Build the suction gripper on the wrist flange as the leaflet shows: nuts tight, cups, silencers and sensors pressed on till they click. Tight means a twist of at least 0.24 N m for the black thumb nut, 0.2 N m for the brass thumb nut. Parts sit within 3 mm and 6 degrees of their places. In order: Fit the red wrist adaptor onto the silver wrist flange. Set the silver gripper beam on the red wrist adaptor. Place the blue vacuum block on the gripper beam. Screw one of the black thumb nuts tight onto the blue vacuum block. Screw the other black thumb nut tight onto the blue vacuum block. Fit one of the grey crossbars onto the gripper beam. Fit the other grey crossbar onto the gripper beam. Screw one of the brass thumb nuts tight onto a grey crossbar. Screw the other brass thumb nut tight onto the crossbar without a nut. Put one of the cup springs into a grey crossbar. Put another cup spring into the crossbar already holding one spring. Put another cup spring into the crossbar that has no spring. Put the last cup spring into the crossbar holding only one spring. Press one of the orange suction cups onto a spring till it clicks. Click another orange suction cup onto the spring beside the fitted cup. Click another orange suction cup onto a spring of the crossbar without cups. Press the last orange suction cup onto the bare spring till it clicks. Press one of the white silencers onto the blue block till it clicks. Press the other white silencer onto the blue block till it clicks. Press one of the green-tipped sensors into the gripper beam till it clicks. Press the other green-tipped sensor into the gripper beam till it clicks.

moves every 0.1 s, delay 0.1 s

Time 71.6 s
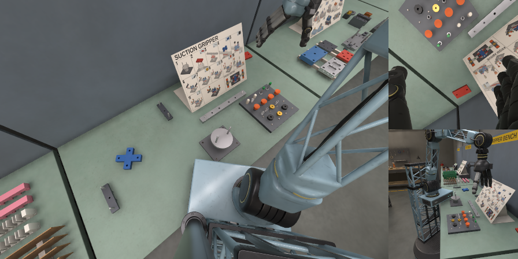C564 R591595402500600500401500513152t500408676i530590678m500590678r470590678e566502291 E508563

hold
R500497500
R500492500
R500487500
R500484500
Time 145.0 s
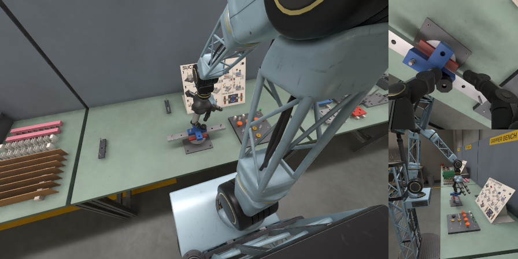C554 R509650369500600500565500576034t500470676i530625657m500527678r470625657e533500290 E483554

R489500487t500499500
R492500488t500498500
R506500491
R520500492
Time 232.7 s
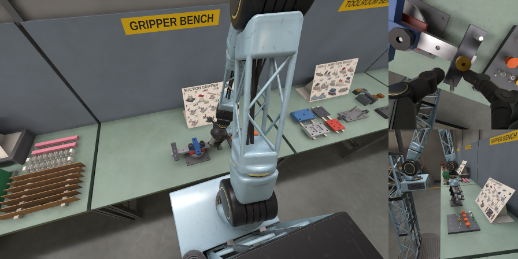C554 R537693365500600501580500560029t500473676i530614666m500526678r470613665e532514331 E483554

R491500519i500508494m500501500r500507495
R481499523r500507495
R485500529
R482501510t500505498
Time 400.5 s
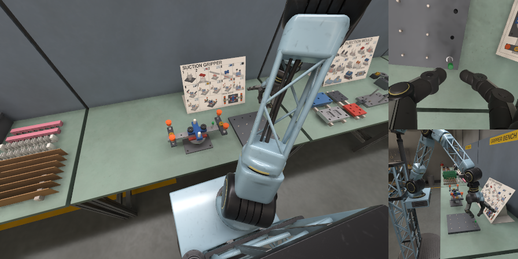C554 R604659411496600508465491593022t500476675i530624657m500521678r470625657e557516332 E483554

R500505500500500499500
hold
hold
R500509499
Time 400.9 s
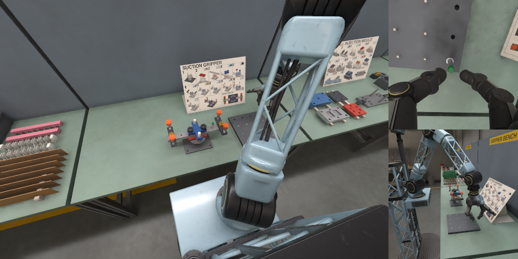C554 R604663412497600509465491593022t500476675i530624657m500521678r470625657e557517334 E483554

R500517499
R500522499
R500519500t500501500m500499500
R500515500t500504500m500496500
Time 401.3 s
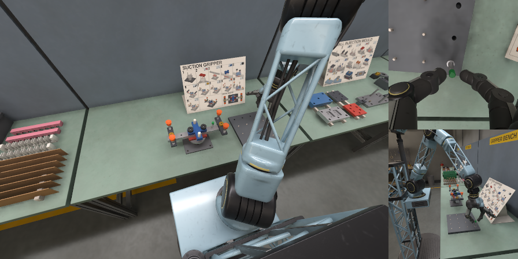C554 R604669411497600508465491593022t500476675i530624657m500521678r470625657e559519337 E483554

R500510500
R500506499m500496500
Rt500504500m500496500
Rm500496500
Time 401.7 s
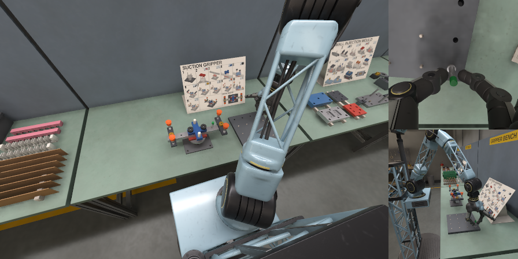C554 R604674411497600508465491593015t500480675i530624657m500518678r470625657e560521340 E483554

Rt500504500m500496500
Rt500501500m500496500
R500497500t500507497i500497502m500488495r500498502
R499486500t500516493i500493506m500475488r500495505
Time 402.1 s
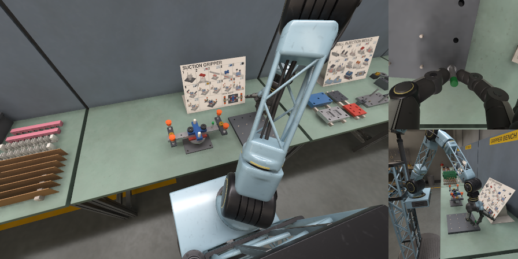C554 R604673411497600509465491593009t500482676i530624657m500514678r470625657e560521340 E483554

R496475500t500523489i500492506m500466480r500491507
R487470499500501500500i500492506m500468481r500491507
R475472499t500523489i500492506m500467481r500492506
R461477498500502500500i500492505r500492505
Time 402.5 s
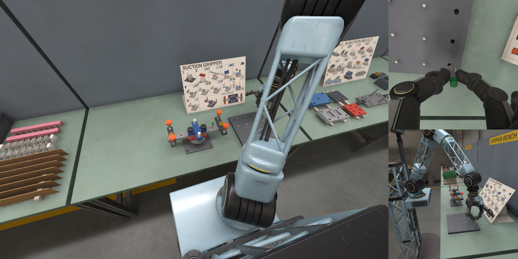C554 R600664411497600509466491594005t500484675i530615664m500512677r470616664e557517334 E483554

R450482496i500492505r500492505
R444486495499502501500i500492505r500492505
R443486496499502501500i500492505r500492505
R444486496500502500500i500492504r500492505
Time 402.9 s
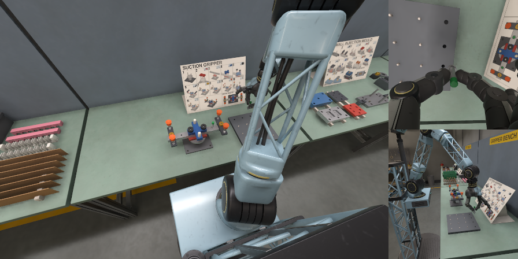C554 R580656410497600509469491594005t500484675i530605671m500512677r470606671e547511325 E483554

R444486495500502500500i500492504r500493504
R444486493i500493504
R445486491499502501500
R445486487
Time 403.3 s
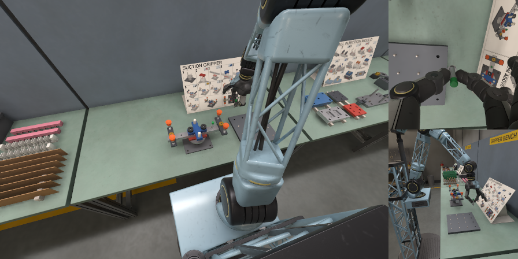C554 R557650407498600509471491595005t500484675i530596675m500512677r470598675e538507316 E483554

R446486483500502500500
R448485480500502500500
R449485477500502501500
R451486475499502501500
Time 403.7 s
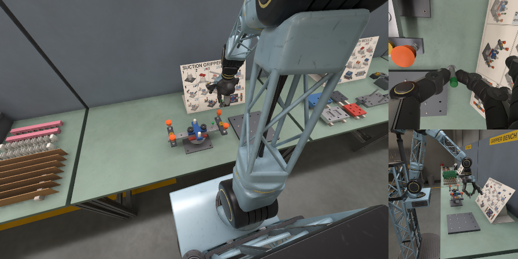C554 R534644400499600509474491596005t500484675i530595677m500512677r470598675e534503305 E483554

R453486471499502501500
R454486468
R456486464500502501500
R458486463
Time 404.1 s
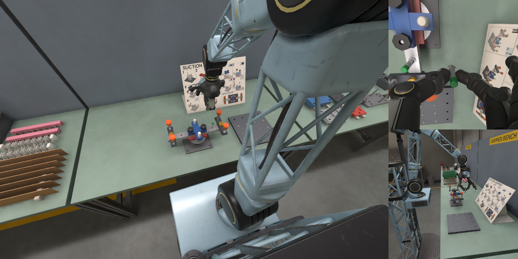C554 R515638387498600509477490597005t500484675i530595677m500512677r470598675e533500292 E483554

R459486461499502500500
R460486460
R460488461499502501500
R462494462499502501500
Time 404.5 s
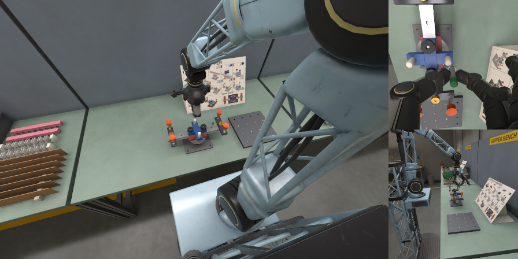C554 R498633371499600510480490597005t500484675i530595677m500512677r470598675e537499278 E483554

R464503464499502501500
R471519472
R481533481
R490537491499500500500
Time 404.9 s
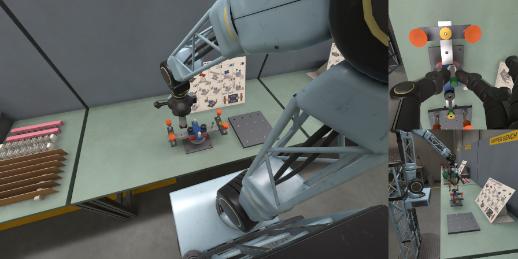C554 R484637358499600510482490598005t500484675i530595677m500512677r470598675e538498274 E483554

R496532496
R499518499
R501507500
R501500500
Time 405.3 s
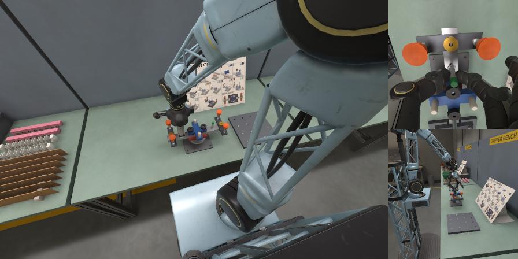C554 R482648356499600509482491598005t500484675i530595677m500512677r470598675e532499281 E483554

hold
hold
R500501500
R499503500
R499505500
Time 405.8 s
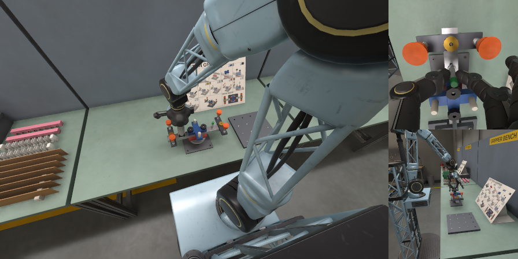C554 R482648356499600509482491598005t500484675i530595677m500512677r470598675e532499281 E483554

R500505500
R500505500
R500506500
R500506500
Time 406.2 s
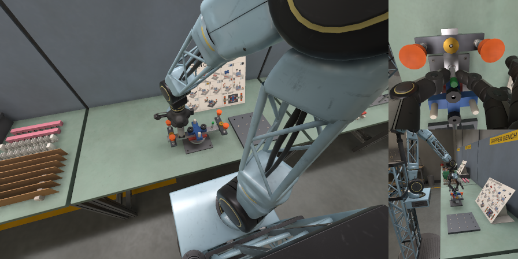C554 R482650356499600509482491598005t500484675i530595677m500512677r470598675e531499283 E483554

R500506500
R501505500
R500506500
R500507500
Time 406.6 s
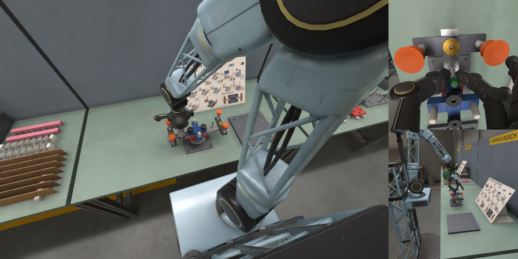C554 R482652356499600509482491598005t500484675i530595677m500512677r470598675e530500285 E483554

R500500500
hold
hold
hold
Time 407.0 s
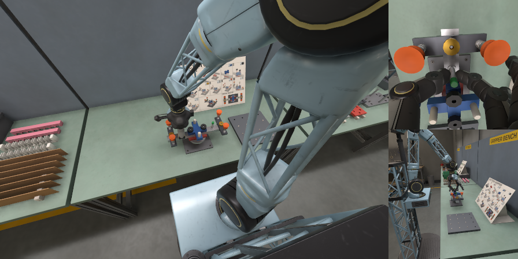C554 R482652356499600509482491598005t500484675i530595677m500513677r470598675e530500285 E483554

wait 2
Rt500521490m500468482r500499500
Rt500510496m500484493
R500499500t500499500m500499500r500501500
Rm500501500r500501500
hold
Rt500500499m500500499
Rt500499500m500501500
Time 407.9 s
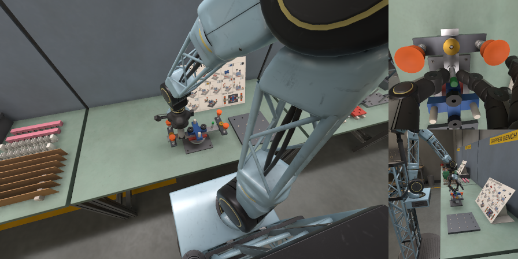C554 R482652356499600509482491598010t500482675i530595677m500515677r470598675e530500284 E483554

Rt500496500m500504500
Rt500496500
Ri500504498r500503498
Ri500516491m500503500r500514492
R500492500i500522486r500520487
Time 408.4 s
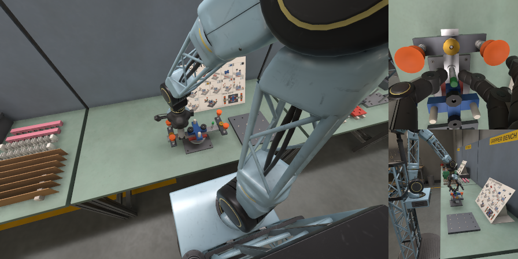C554 R482652356499600509482491598017t500478675i530597676m500519677r470600675e530500284 E483554

R500480500t500499501i500521486r500519487
R500466500i500514490m500501501r500511492
R500458500i500509494r500508494
R500453500i500505496m500501500
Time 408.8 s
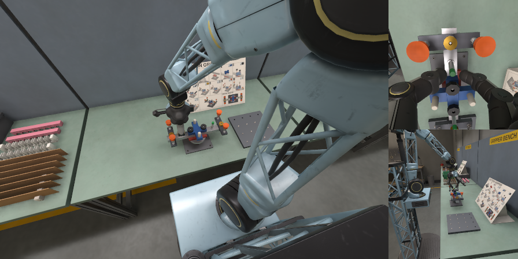C554 R482642356498600509482491598021t500477676i530621660m500521678r470620661e534499279 E483554

R500452500499500499500r500503497
R499452501498500499500t500496500i500501499m500504500r500502498
R498453504497500499500t500493500i500502498m500507500r500503497
R496459508496500499500t500490500m500510500
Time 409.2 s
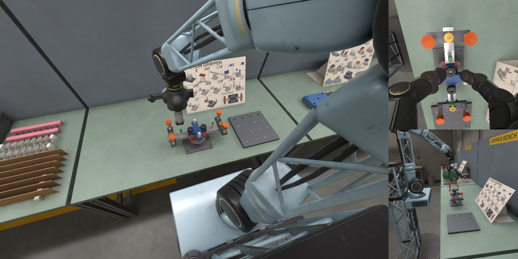C554 R482622356499600508482492598025t500475676i530623659m500523678r470622660e541499268 E483554

R492469513493500499500t500489500m500511500
R492482513493500499500t500488500i500503497m500511500
R495493508t500488500m500511500
Rt500488500m500511500
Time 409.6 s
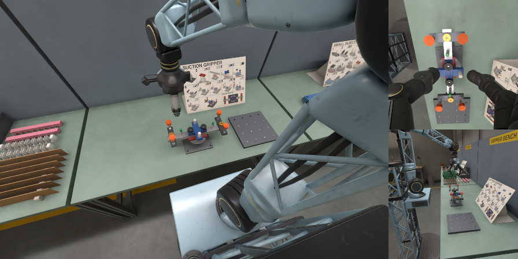C554 R479611360500600501482499598050t500463676i530622659m500536678r470622659e540498269 E483554

Rm500508500
R500501501
hold
hold
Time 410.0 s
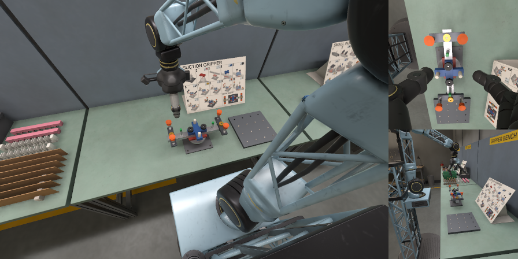C554 R479611360500600500482500598068t500453676i530622659m500545678r470622659e540498271 E483554

hold
hold
hold
hold
